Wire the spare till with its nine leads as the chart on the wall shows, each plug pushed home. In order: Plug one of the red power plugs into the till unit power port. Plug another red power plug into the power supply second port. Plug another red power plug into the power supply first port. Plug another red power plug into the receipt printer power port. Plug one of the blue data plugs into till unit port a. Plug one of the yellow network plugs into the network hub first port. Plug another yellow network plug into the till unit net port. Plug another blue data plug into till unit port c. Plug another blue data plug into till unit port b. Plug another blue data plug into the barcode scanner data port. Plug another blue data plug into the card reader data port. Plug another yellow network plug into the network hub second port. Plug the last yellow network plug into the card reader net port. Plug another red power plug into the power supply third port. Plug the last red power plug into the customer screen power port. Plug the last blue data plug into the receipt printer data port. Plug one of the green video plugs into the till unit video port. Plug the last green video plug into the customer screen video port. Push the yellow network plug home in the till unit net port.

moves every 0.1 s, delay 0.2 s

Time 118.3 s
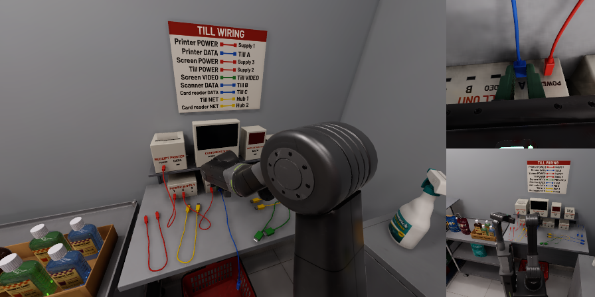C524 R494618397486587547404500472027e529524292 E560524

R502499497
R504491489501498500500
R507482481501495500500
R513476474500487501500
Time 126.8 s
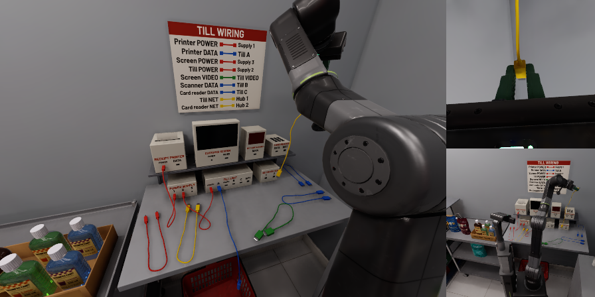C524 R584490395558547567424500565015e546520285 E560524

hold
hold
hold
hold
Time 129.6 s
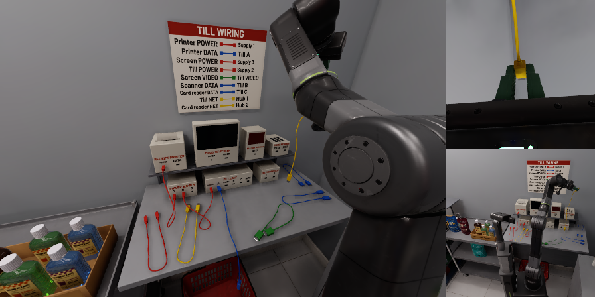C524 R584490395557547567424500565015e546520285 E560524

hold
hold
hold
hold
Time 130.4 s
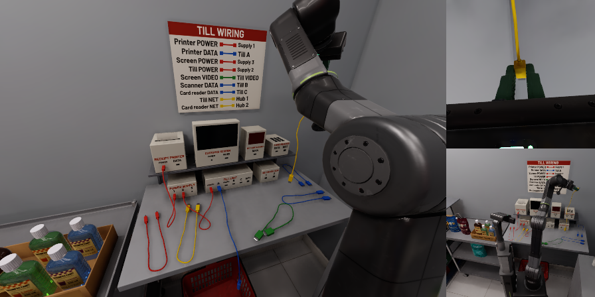C524 R584490395557547567424500565015e546520285 E560524

hold
hold
R487502495500500501500
R472505490499500501500
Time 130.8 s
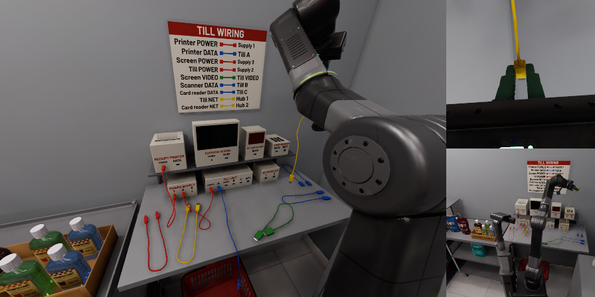C524 R584490395557547567424500565015e546520285 E560524

R460507485497500502500
R454510483496500504500
R447513482495500505500
R442515481493500506500
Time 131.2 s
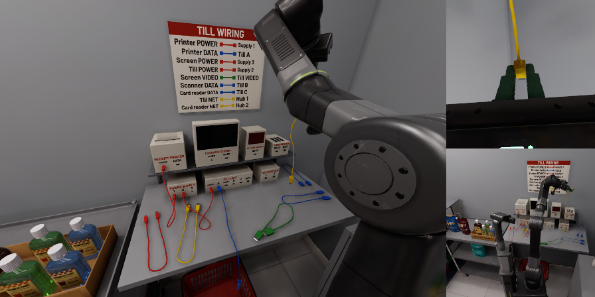C524 R567494390556551565424500565015e543518280 E560524

R442516481493500507500
R446517482493500506500
R455516484494500505500
R465516488496500504500
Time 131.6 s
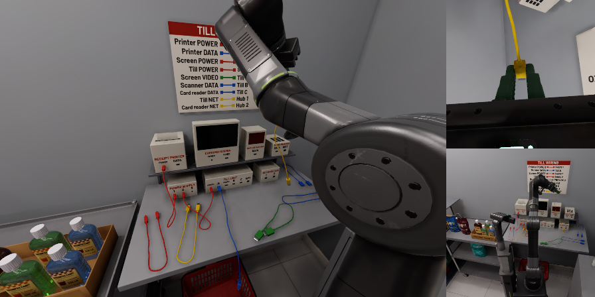C524 R542501382551562560424500565015e538519278 E560524

R476516491497500504500
R485513494497500503500
R494507497
hold
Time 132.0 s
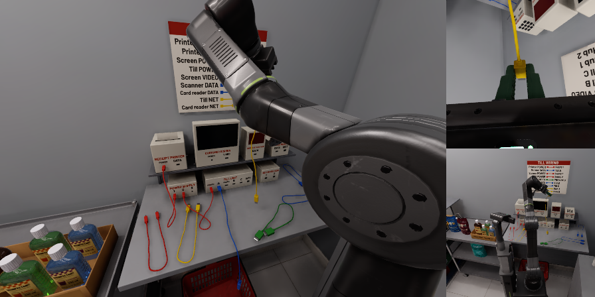C524 R531507378549566557424500565015e536519277 E560524

hold
hold
R501500499
hold
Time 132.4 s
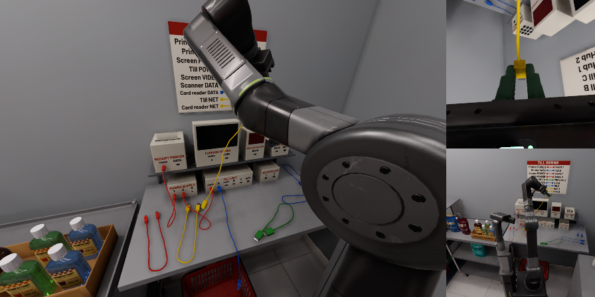C524 R530508378548567556424500565015e535519277 E560524

R502501499
R502503499
R502505499500500501500
R501506499499500501500
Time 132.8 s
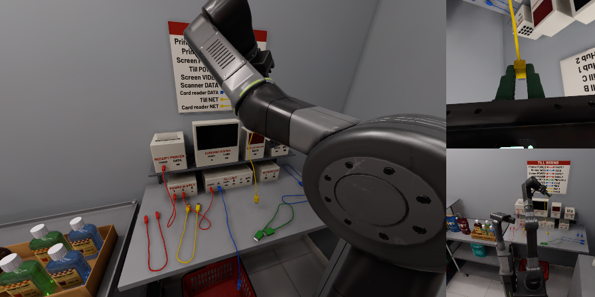C524 R530509378548567556424500565015e536519277 E560524

R502506499
R502506500499500501500
R503506500
R503506500
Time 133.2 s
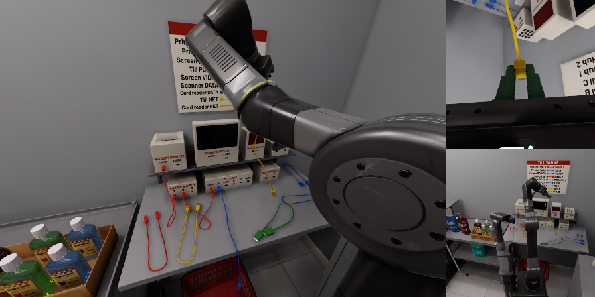C524 R530512378548568555424500565015e536518276 E560524

R503505499
R503506499
R503506500499500501500
R503506500
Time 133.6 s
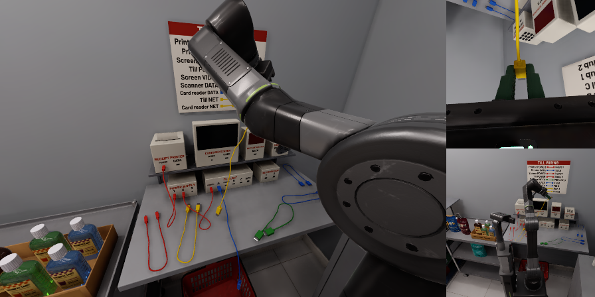C524 R531515378547569555424500565015e538518274 E560524

R504507501
R507511501499500501500
R511517501498500502500
R515525502497500503500
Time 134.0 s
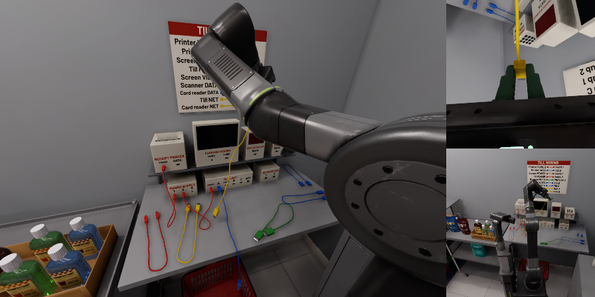C524 R533519379546570554424500565015e539517273 E560524

R519533504496500503500
R523542504495500504500
R525549504494499506500
R526554504493498507500
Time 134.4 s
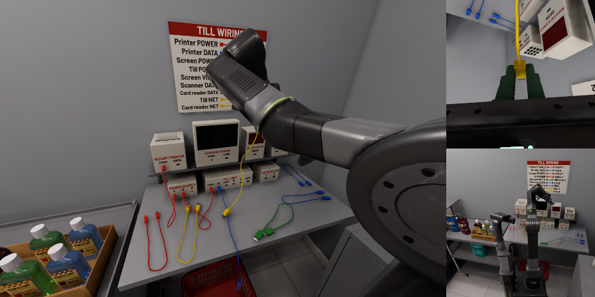C524 R540533381543576549424500565015e543517270 E560524

R527556503493495506500
R527557503494487505500
R526555503495479504500
R523550503496475502500
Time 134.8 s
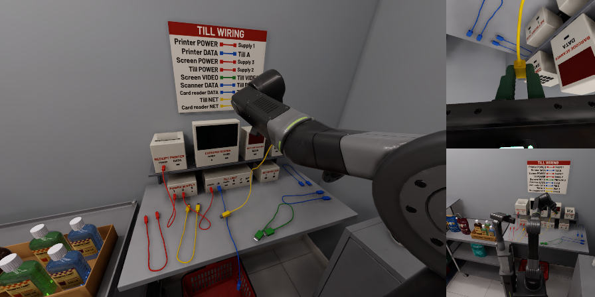C524 R552559383531584545418500557015e547516267 E560524

R519547505498472501500
R516545508499471500500
R513545511500472500500
R508546517500472500500
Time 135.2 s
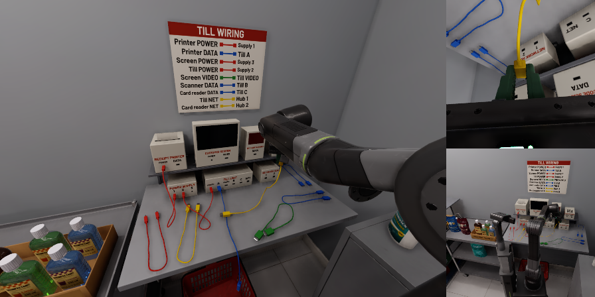C524 R560580386509586550402500519015e549516266 E560524

R504548522500473500500
R500549527500477500500
R497546529500483500500
R495539527501491500500
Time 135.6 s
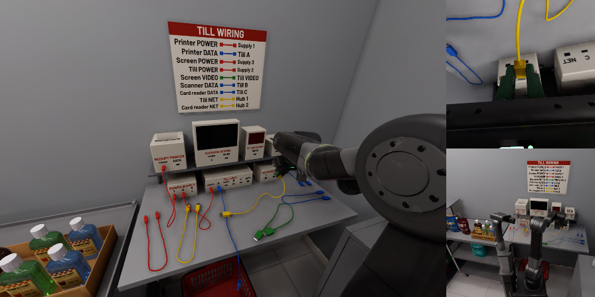C524 R562602396489586549402499480015e550519282 E560524

R494531522501497500500
R494523517
R496515512
R499507505
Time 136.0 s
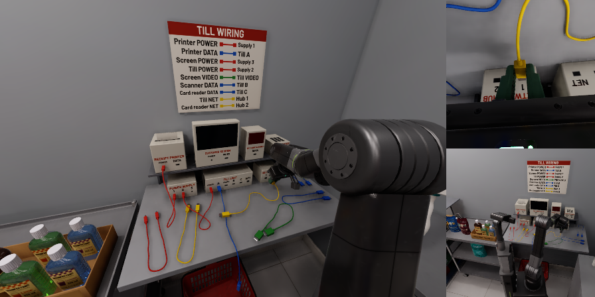C524 R560616406485586548404499472015e551523295 E560524

R500501500
hold
hold
hold
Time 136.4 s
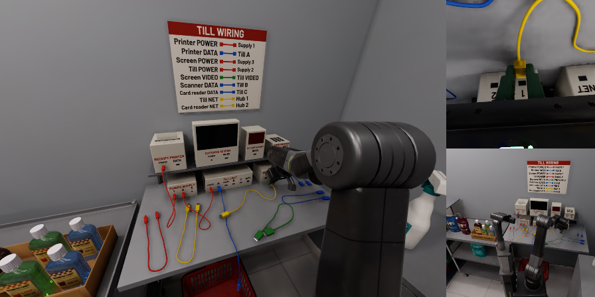C524 R559619408485586549404500472015e551525299 E560524

hold
hold
hold
R499498504
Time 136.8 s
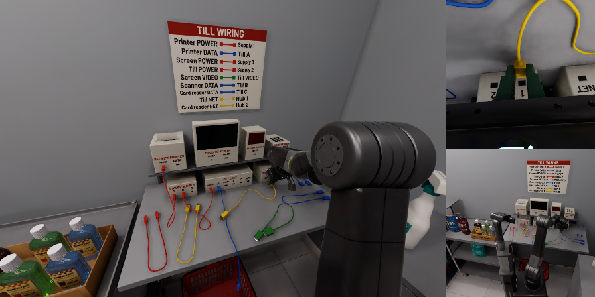C524 R559619408485586549404500472015e551525299 E560524

R498498510
R498499510
R498499508
R497499507
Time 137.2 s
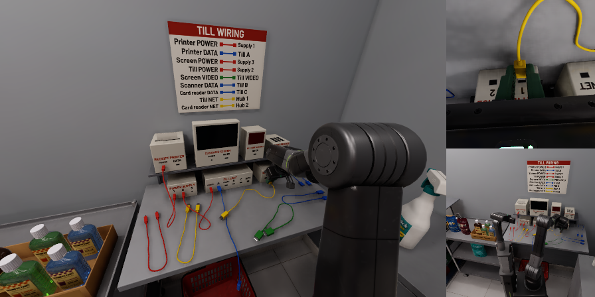C524 R558619412485586548404500472015e550526302 E560524

R497499508
R497499510
R497499510
R497499510
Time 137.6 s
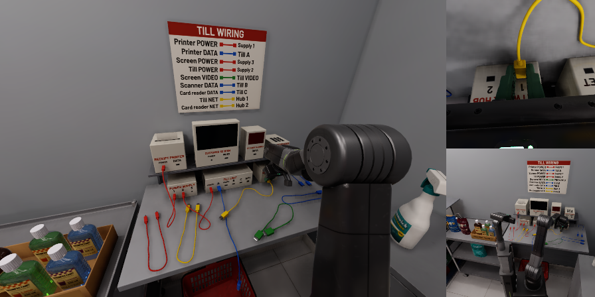C524 R557619415485587547404499472015e550527305 E560524

R499499505
R499499503502500500500
R500499501
hold
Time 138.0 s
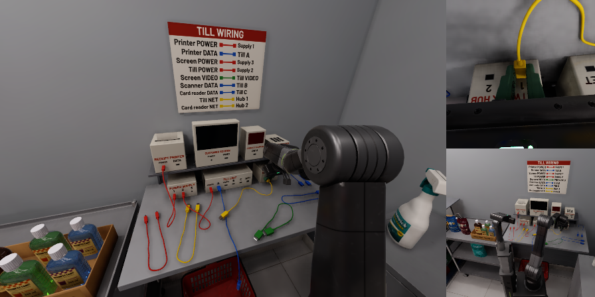C524 R557619416485587547404499472015e550528306 E560524

hold
R500499499500500500500
hold
hold
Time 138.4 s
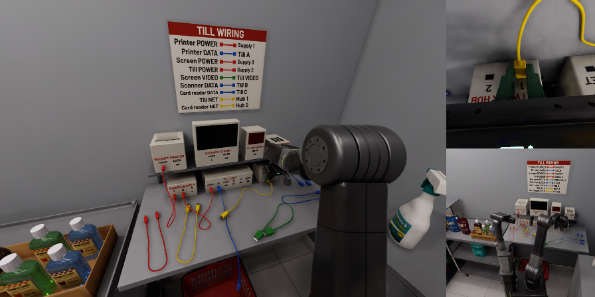C524 R557619415486587548404500472015e550527305 E560524

hold
R500499499
hold
hold
hold
R500499499500500500511
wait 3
R501497496
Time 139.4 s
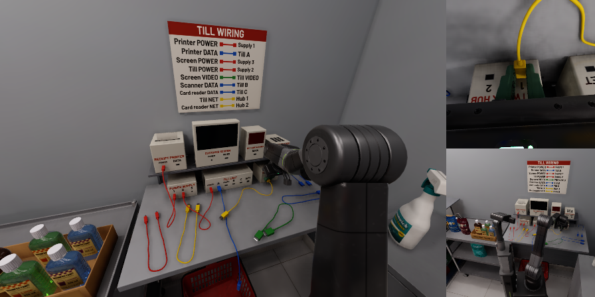C524 R557619415485587548404499472015e550527305 E560524

R503489487501498500500
R503482478501494500500
R495480470501484500500
R486482466500476500500
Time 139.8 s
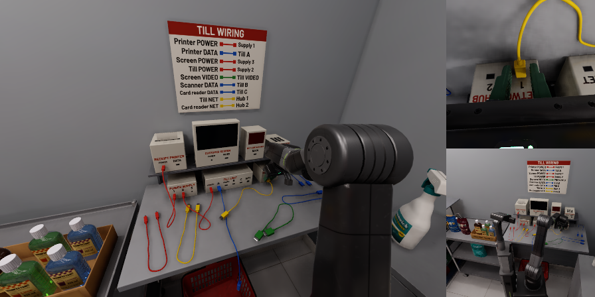C524 R558616412484586548405500469026e551525299 E560524

R479486468500472500500
R476491473499471500500
R475494477499471500500
R475495478500471500500
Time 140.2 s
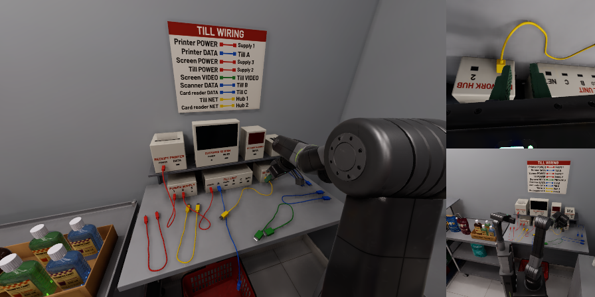C524 R552609398469586540422501438026e551521291 E560524

R476496479500470501500
R476497481499470501500
R476498482499471500500
R476498482500471500500
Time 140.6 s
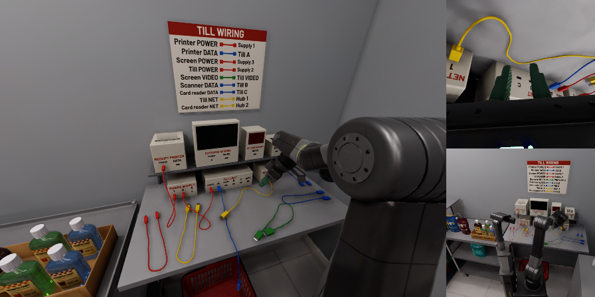C524 R542607390456586525452501413026e551521291 E560524

R477498482500471500500
R476499482500471500500
R476500481500472500500
R475502480499472500500
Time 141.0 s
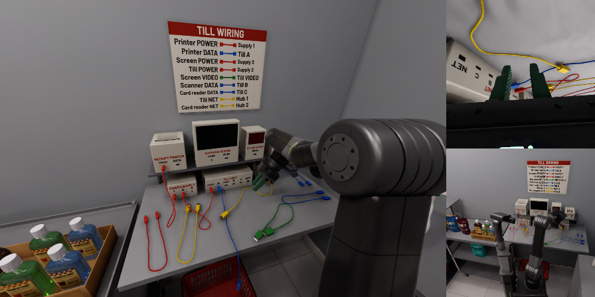C524 R530607382450587500500500400026e548523295 E560524

R475504478500471500500
R475505477500471500500
R473507477500473500500
R473509479500476500500
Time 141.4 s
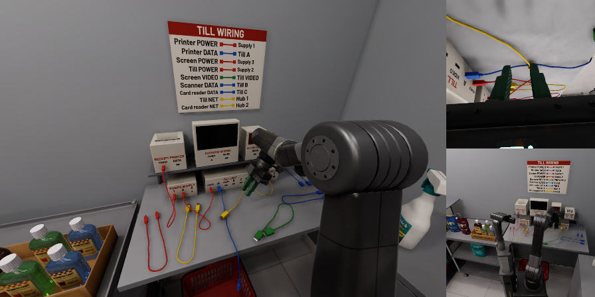C524 R519608372455587479543500410026e543524297 E560524

R476508481499481500500
R481506486499486500500
R490504493500493501500
hold
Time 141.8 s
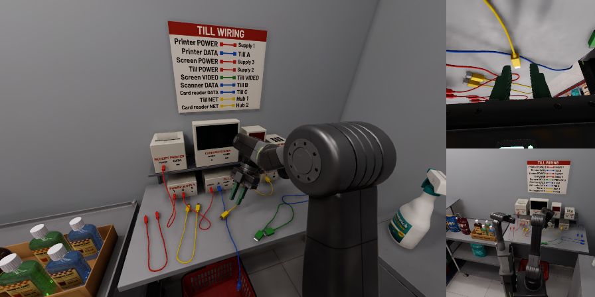C524 R508612364465587465570499429026e537525299 E560524

hold
hold
hold
R500500499
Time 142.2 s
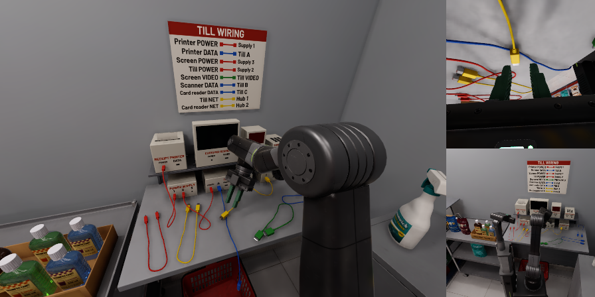C524 R507612363465586463573500432026e537525299 E560524

R496507495500501500500
R490514492500502500500
R488518492
R489520493500501499500
R491517495500501500500
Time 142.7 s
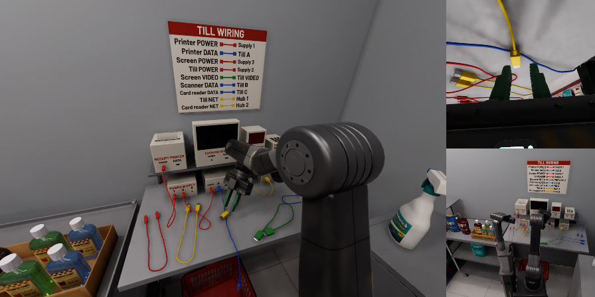C524 R503618361465586464572500430026e536525299 E560524

R494512497
R497506498
hold
hold
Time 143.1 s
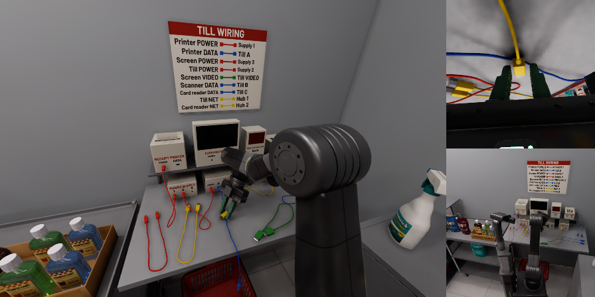C524 R500624359465586464571500430026e534526300 E560524

hold
R501500499501500500474
hold
hold
hold
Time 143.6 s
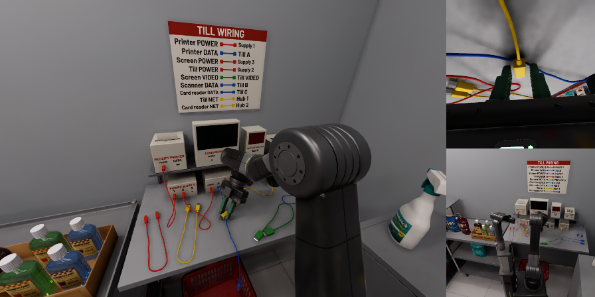C524 R500624359465587465571500430015e534526300 E560524

hold
hold
R501492500500502500500
R501478500500506500500
R501466502500513500500
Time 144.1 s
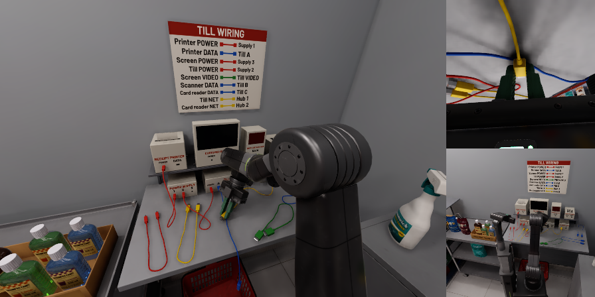C524 R500624359465587465571500430015e534526300 E560524

R502460506500521500500
R505460511499526500500
R507464514500527500500
R510470518500527500500
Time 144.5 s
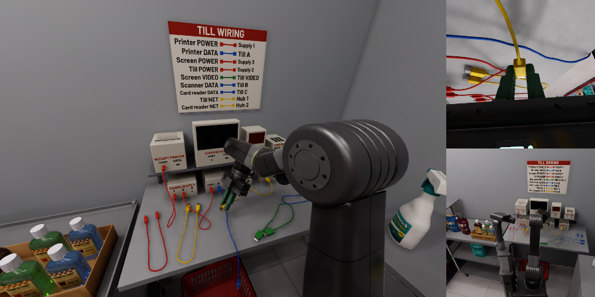C524 R500611361459587472556500417015e538523292 E560524

R514475519500528501500
R518482520500528501500
R521487521501528500500
R522493522501528500500
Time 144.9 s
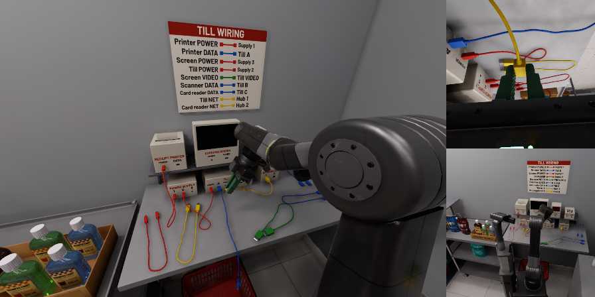C524 R505596370450586494511500401015e543519283 E560524

R522499521500528500500
R522504520500528500500
R522508519500528500500
R522511519501528500500
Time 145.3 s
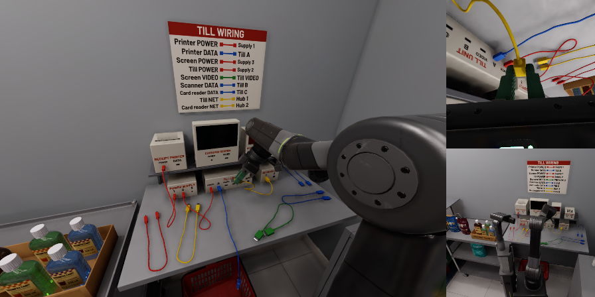C524 R513594379451586513473500404015e545519281 E560524

R522515519501528499500
R521519519500527499500
R520522519500527500500
R519526519501527500500
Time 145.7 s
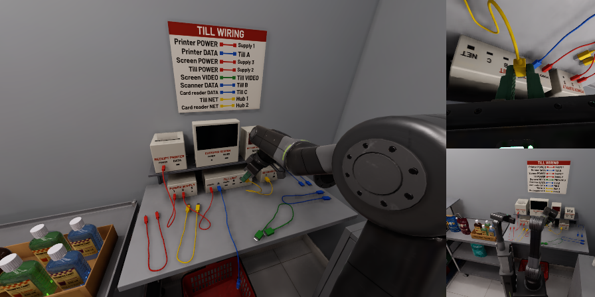C524 R523599388461586532435500424015e546518280 E560524

R518529519501526499500
R515528517501522499500
R511524514500516500500
R506516508500510500500
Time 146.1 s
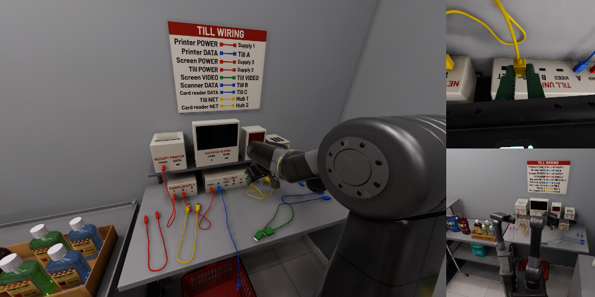C524 R532612398479586546409500459015e544521288 E560524

R502507503
hold
hold
R500500504502500500500
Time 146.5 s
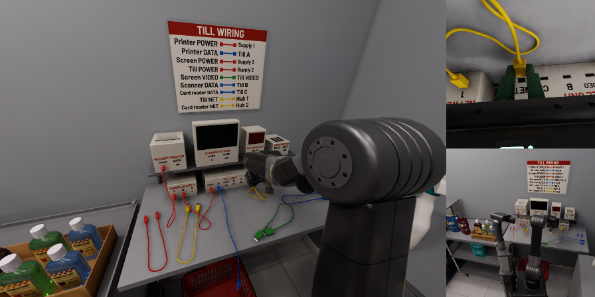C524 R534618401485586549404500471015e543522291 E560524

R499501509504501500500
R498501510
R498500508502500500500
R498499508
